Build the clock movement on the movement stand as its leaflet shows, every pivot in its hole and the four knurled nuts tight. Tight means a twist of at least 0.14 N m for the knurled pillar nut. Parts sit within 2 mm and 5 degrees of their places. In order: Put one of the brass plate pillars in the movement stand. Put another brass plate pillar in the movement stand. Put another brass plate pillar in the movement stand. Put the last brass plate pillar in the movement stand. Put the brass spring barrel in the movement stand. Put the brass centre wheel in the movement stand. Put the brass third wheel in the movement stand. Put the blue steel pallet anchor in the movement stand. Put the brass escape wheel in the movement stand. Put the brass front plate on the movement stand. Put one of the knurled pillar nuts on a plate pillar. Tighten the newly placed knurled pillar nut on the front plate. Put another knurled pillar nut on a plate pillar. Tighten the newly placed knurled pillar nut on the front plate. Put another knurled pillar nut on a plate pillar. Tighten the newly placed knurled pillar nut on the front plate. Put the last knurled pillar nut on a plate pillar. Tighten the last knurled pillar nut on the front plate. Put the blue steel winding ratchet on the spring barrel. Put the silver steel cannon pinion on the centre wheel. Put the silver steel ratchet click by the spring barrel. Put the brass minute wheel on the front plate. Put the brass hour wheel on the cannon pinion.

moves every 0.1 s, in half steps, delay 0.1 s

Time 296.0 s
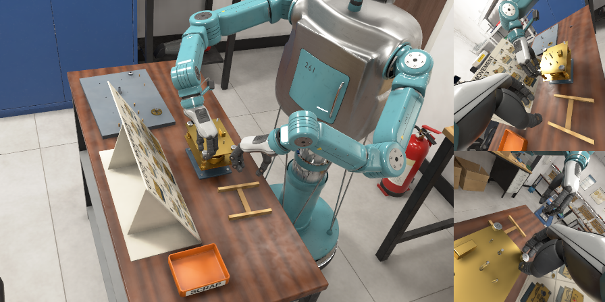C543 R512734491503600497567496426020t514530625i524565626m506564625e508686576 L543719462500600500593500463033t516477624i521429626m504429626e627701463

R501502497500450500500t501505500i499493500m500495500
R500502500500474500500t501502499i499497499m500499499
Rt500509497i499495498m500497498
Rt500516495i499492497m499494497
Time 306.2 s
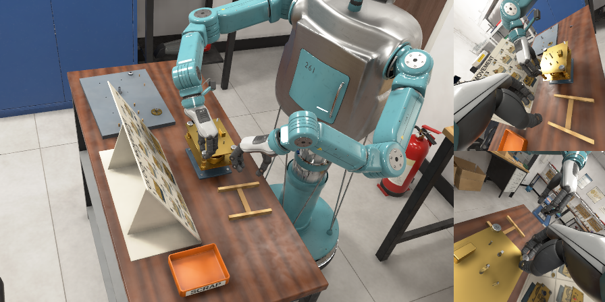C543 R513734491503600495550494414012t515533625i525559626m506560625e504685584 L543719462500600500593500462033t516477624i521429626m504429626e627701463

Rt501511496i498494497m500492497
Rt502520492i497490496m500488495
Rt502518493i498491497m499490496
Rt502517494m499491496
R500500500500506500500
R500500500500518500500t502518494i498491497m500490496
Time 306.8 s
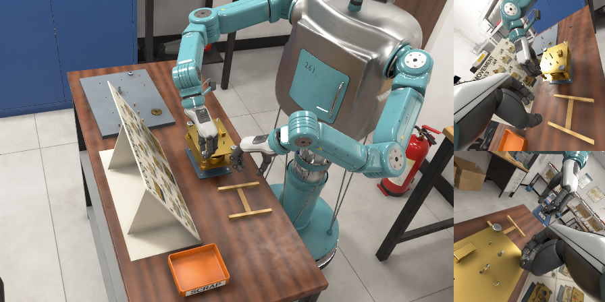C543 R513734491503600495550494414009t515535624i524558625m506559625e504685584 L543719462500600500593500462033t516477624i521429626m504429626e627701463

R500500500500534500500
R500500500501550502500e486476523
R500500500500560500500
R498502501500562500500t506519493m499488495
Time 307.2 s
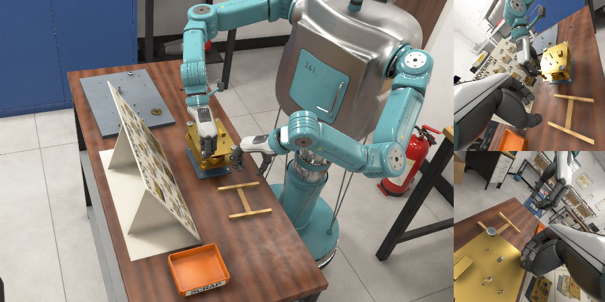C543 R514734491500600495519495402009t511534624i524557625m506560626e501681588 L543719462500600500593500462033t516477624i521429626m504429626e627701463

R498502501500562500500t508522491i498491496m499487493
R498500501500564500500t510525490i498490496m499485493
R497500499499564498500m499484492
R497500499499564498500
